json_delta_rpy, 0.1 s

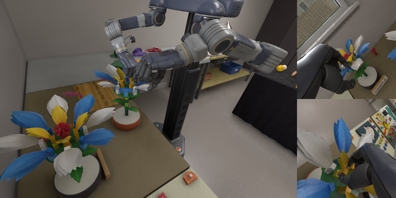R 424 108 278, 1 0 -100, -30 95 -1, 3, tips 16 33 124, 16 58 125, 6 45 64, -10 42 57, -21 41 52. L 522 379 405, 31 -15 -94, -84 41 -35, 19, tips 15 -23 125, 15 -71 126, 7 -44 75, -10 -40 66, -21 -39 59. Base. Camera 737 711 625, -48 -67 -57, -84 53 9

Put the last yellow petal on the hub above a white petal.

{"right": {"position": {"x": -0.3, "y": -0.2, "z": -0.5}, "grip": 0.00}, "left": {"grip": 0.19}}
